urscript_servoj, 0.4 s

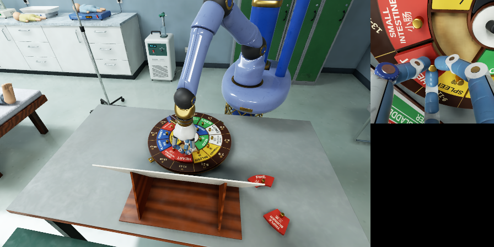R joints 27 46 13 100 -16 33 -135, 529 -147 50, 5 -1 -100, -64 77 -4, 7, tips 0 -11 146, 11 6 146, -10 5 146. Torso joints 577. Base. Camera 1010 92 659, -68 -33 -65, -41 91 -3
servoj([0.4730, 0.8067, 0.2183, 1.7452, -0.2750, 0.5681, -2.3573])
rq_move(243)
set_thumb([0.000, -0.011, 0.146])
set_index([0.011, 0.006, 0.146])
set_middle([-0.010, 0.005, 0.146])
set_torso([0.577])
set_base([0.000, 0.000, 0.0000])

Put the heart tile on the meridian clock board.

servoj([0.4699, 0.8274, 0.2122, 1.7450, -0.2821, 0.5478, -2.3531])
rq_move(255)
set_thumb([0.000, -0.004, 0.142])
set_index([0.001, 0.001, 0.140])
set_middle([0.000, -0.001, 0.141])
